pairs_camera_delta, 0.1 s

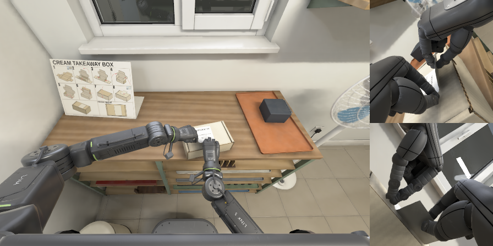R 100 81 623, 19 -28 94, -14 -96 -26, 0, tips 12 36 104, 14 43 105, 5 37 56, -8 34 50, -18 33 46. L 40 83 639, 30 45 84, -89 46 7, 0, tips 10 -41 103, 13 -47 106, 5 -38 53, -8 -36 47, -18 -35 43. Base. Head 0 52. Camera 1403, 0 -62 -78

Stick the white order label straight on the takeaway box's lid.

R: position x=+0 y=+4 z=+2 rotation rx=-0.5 ry=+0.0 rz=+0.0 grip=+1 thumb thumb_x=+2 thumb_y=+16 thumb_z=-7 index index_x=+3 index_y=-14 index_z=-7 middle middle_x=+0 middle_y=+0 middle_z=-1 ring ring_x=+0 ring_y=+0 ring_z=-1 little little_x=+0 little_y=+0 little_z=+0 | L: position x=+0 y=+1 z=+3 rotation rx=+0.0 ry=-0.1 rz=+0.1 grip=+1 thumb thumb_x=+3 thumb_y=-8 thumb_z=-3 index index_x=+2 index_y=+15 index_z=-5 middle middle_x=+0 middle_y=+0 middle_z=+0 ring ring_x=+0 ring_y=+0 ring_z=+0 little little_x=+1 little_y=+1 little_z=+1 | base forward=+0 left=+0 turn_left=+0.0
